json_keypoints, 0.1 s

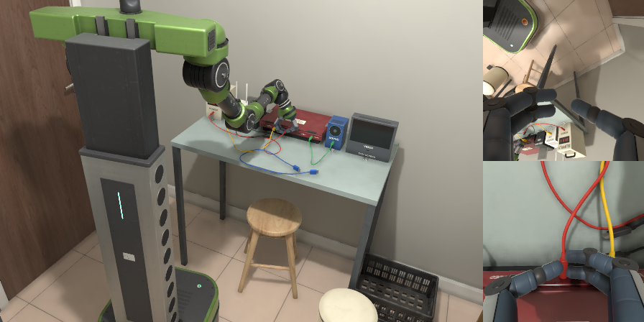R 670 -410 34, 4 0 -100, 10 99 1, 2, tips 0 -9 126, 12 10 131, -12 9 130. L 441 340 201, 19 -24 -95, 78 62 0, 18, tips 0 18 129, 12 -17 130, -12 -17 130. Base. Camera -1130 -674 1003, 82 22 -53, 27 -96 2
{"right": {"points": [665.1, -410.7, 153.6, 669.2, -421.1, 33.6, 671.5, -399.7, 33.8], "thumb": [0.0, -8.8, 125.8], "index": [11.5, 10.3, 130.6], "middle": [-11.5, 9.4, 130.5]}, "left": {"points": [418.0, 368.7, 315.0, 456.0, 351.5, 200.8, 426.3, 327.9, 200.8], "thumb": [0.0, 18.1, 129.2], "index": [11.5, -16.9, 130.5], "middle": [-11.5, -16.9, 130.5]}, "base": [0.0, 0.0, 0.000]}

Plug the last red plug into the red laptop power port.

{"right": {"points": [658.4, -407.2, 174.6, 663.0, -419.1, 54.7, 665.6, -395.1, 54.8], "thumb": [0.0, -13.9, 127.4], "index": [11.5, 13.3, 129.6], "middle": [-11.5, 13.0, 129.5]}, "left": {"points": [417.9, 369.1, 314.9, 455.7, 351.7, 200.8, 426.1, 328.1, 200.8], "thumb": [0.0, 18.0, 129.3], "index": [11.5, -16.7, 130.6], "middle": [-11.5, -16.7, 130.6]}, "base": [0.0, -0.1, 0.000]}
